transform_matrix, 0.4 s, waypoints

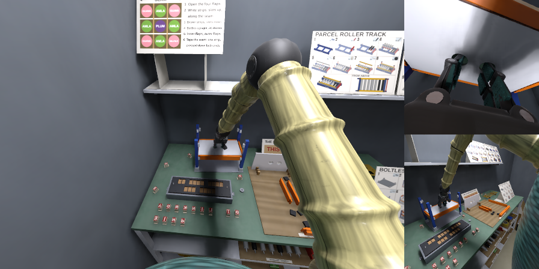R 908 -40 167, 47 4 -88, -8 100 0, 42. Base. Camera 138 9 805, 81 8 -58, 10 -100 0
matrix: -0.880 -0.084 0.468 0.908 -0.074 0.996 0.040 -0.040 -0.469 0.001 -0.883 0.167; gripper: 0.042
base: 0.000 0.000 0.000

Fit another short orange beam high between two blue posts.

matrix: -0.906 -0.084 0.415 0.868 -0.076 0.996 0.035 -0.057 -0.416 0.000 -0.909 0.190; gripper: 0.039
